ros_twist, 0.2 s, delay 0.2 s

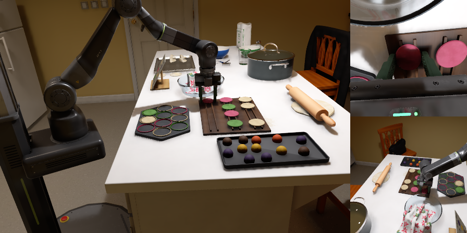R 657 -125 27, -1 0 -100, 89 -45 -1, 51. Base. Camera 55 -1146 503, 36 83 -42, 90 -42 -7

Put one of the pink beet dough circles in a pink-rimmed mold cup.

twist: {linear: {x: -0.001, y: 0.001, z: 0.003}, angular: {x: 0.00, y: 0.00, z: 0.00}}
gripper: {position: 0.068}
cmd_vel: {linear: {x: 0.000, y: 0.000}, angular: {z: 0.00}}
